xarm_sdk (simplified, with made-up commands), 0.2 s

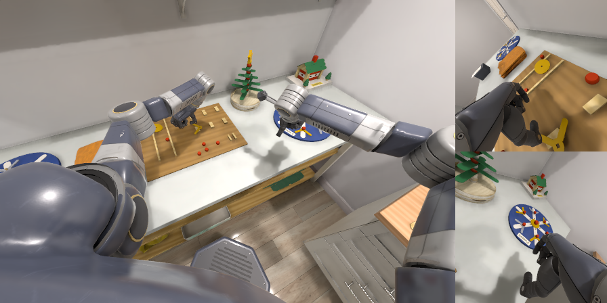R 603 -39 133, 0 0 -100, 94 -35 0, 26, tips 16 18 107, 16 75 108, 6 44 74, -10 40 66, -22 39 60. L 551 408 60, -1 0 -100, 60 -80 0, 26, tips 16 -18 106, 16 -75 108, 7 -43 74, -10 -40 66, -21 -39 59. Base. Head 20 53. Camera 105 27 585, 56 20 -80, 34 -94 0
right.set_servo_cartesian([603.3, -39.1, 132.6, 180.0, 0.0, 69.8])
right.set_gripper_position(228)
right.move_thumb(16.5, 18.3, 106.6)
right.move_index(16.3, 74.6, 107.6)
right.move_middle(6.2, 43.6, 74.1)
right.move_ring(-10.0, 40.5, 65.8)
right.move_little(-21.7, 38.5, 59.5)
left.set_servo_cartesian([550.6, 407.7, 60.4, -179.8, 0.4, 37.2])
left.set_gripper_position(229)
left.move_thumb(16.1, -18.4, 106.4)
left.move_index(16.5, -75.3, 107.5)
left.move_middle(6.5, -43.4, 74.0)
left.move_ring(-10.3, -40.2, 66.0)
left.move_little(-21.3, -38.7, 59.2)
base.move(0.0, 0.0, 0.0)
head.move(19.9, 53.1)

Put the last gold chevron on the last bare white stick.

right.set_servo_cartesian([603.0, -39.2, 132.3, 180.0, 0.0, 69.8])
right.set_gripper_position(227)
right.move_thumb(16.4, 18.3, 106.6)
right.move_index(17.0, 74.9, 107.2)
right.move_middle(6.2, 43.3, 73.9)
right.move_little(-21.5, 38.6, 59.7)
left.set_servo_cartesian([582.1, 375.8, 51.0, -179.8, 0.0, 36.8])
left.set_gripper_position(228)
left.move_thumb(16.0, -18.4, 106.4)
left.move_index(16.7, -75.1, 107.7)
left.move_middle(6.6, -43.5, 73.4)
left.move_ring(-9.9, -40.0, 65.7)
left.move_little(-20.5, -38.8, 58.7)
base.move(-0.2, 0.0, 0.0)
head.move(19.8, 53.1)
